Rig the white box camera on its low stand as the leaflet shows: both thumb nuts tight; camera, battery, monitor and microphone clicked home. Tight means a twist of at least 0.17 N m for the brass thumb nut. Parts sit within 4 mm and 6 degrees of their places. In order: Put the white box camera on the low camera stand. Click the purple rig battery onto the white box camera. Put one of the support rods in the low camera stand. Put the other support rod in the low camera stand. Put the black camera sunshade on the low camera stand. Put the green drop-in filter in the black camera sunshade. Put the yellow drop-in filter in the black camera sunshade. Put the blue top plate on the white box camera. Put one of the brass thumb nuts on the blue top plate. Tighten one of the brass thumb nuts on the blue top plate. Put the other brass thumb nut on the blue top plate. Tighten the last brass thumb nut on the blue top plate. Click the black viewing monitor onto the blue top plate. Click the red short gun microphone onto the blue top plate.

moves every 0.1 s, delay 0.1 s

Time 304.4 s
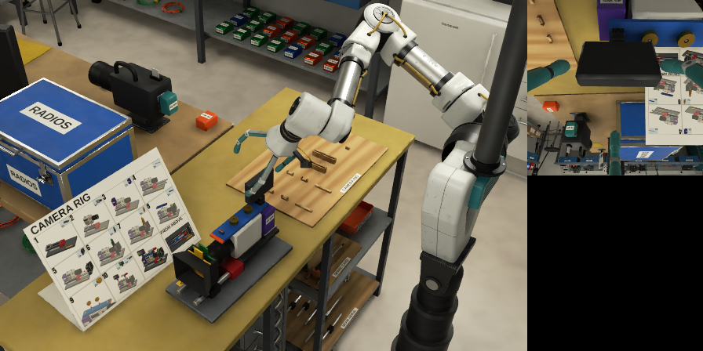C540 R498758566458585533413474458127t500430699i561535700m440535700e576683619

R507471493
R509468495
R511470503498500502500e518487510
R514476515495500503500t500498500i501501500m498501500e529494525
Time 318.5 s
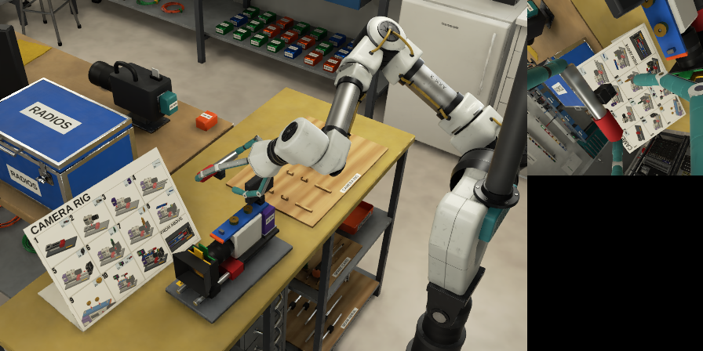C540 R482741531444570544472534410111t500427699i529517700m433543699e571675577

B489516500
hold
hold
hold
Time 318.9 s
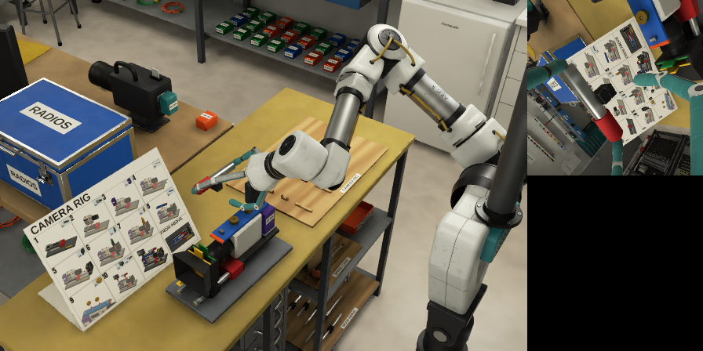C540 R482741528444570544472534410111t500427699i529517700m433543699e573675575

hold
hold
hold
hold
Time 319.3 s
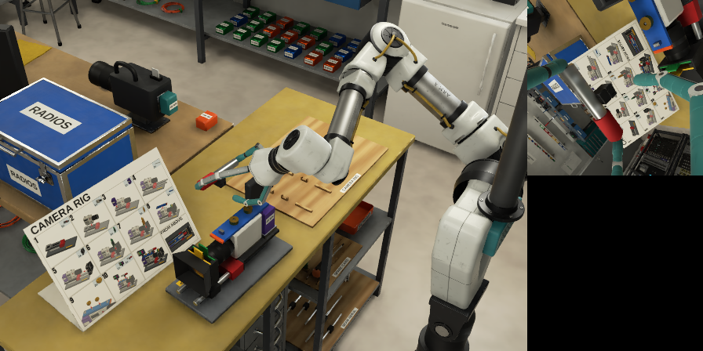C540 R483740529444570544472533410111t500427699i529517700m433543699e572675574

hold
hold
hold
R501504499
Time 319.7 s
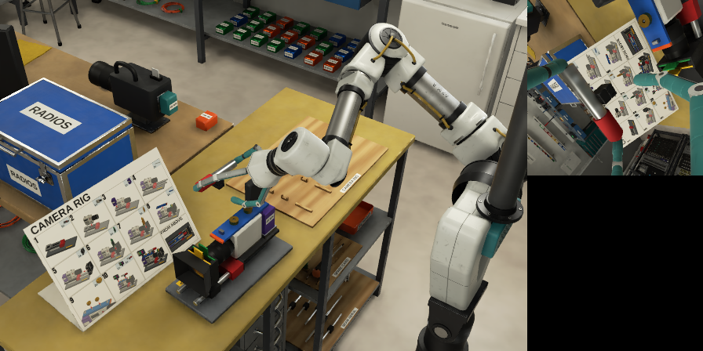C540 R483740529444570544472534410111t500427699i529517700m433543699e572675573

R501511498
R501524498
R501536498
R501547498
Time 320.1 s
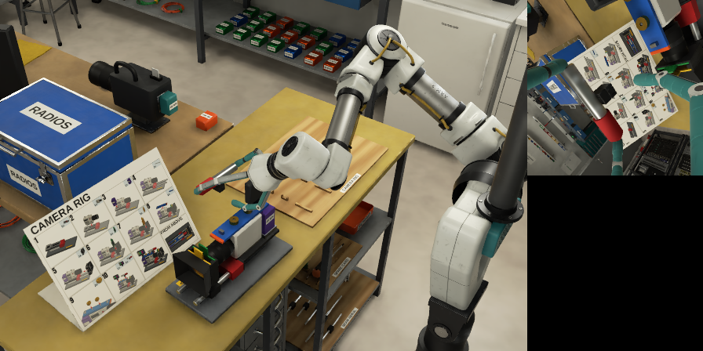C540 R483746529444570544472534410111t500427699i529517700m433543699e570677574

R502553499
R502555499e486527501
R502553499500499501500
R502547498
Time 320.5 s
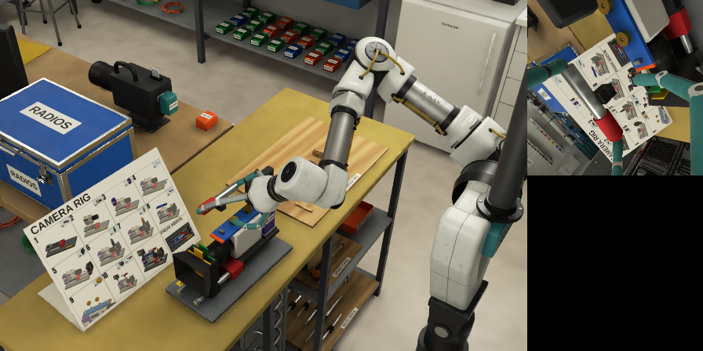C540 R483763529444570544472534410111t500427699i529517700m433543699e566686574

R502539498
R501528498
R501518499
R500509498
